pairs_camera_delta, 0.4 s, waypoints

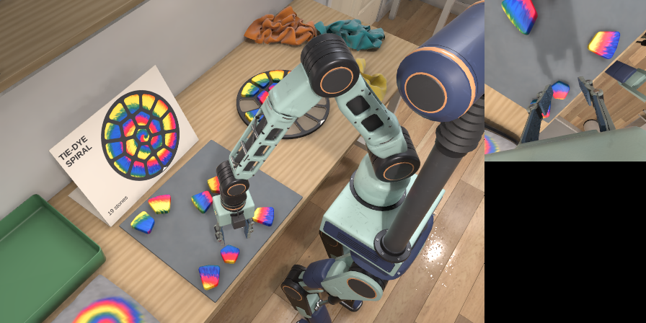R -22 207 1281, 0 60 80, 95 -25 18, 63. Base. Camera 1224, 0 -60 -80

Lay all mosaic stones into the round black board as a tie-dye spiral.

position x=-12 y=+33 z=-4 rotation rx=+0.0 ry=-3.9 rz=-4.3 | base forward=+0 left=+0 turn_left=+0.0
